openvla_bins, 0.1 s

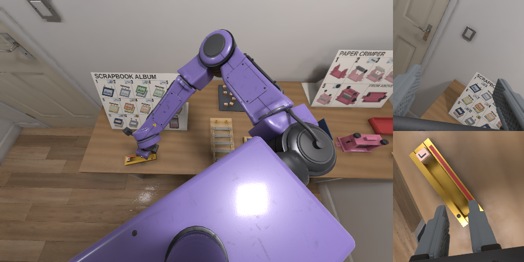R -233 99 672, -31 40 86, 27 -83 48, 27. L -518 173 213, -30 -83 48, 90 -41 -15, 94. Base. Head -33 64. Camera 1528, 0 -43 -90

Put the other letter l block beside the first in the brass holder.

146 122 130 125 138 150 74 128 128 128 128 128 128 255 128 128 128 128 128
